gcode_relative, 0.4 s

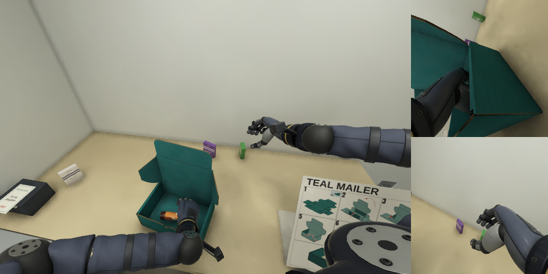R 466 -411 284, 48 27 -83, 84 -42 35, 42, tips 15 19 124, 21 75 125, 4 76 125, -13 76 122, -27 78 109. L 451 -123 30, 50 24 -83, -66 73 -19, 31, tips 15 -23 125, 21 -69 125, 4 -69 125, -13 -68 121, -27 -71 110. Base. Head -28 38. Camera 126 -41 660, 70 -37 -61, -47 -88 0

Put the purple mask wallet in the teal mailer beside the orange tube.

T1 G91 G1 X58.8 Y-49.7 Z-44.7 A16.5 B-5.0 C-15.1 S42.2
T2 G91 G1 X-0.6 Y1.4 Z14.2 A0.0 B0.0 C0.0 S32.0
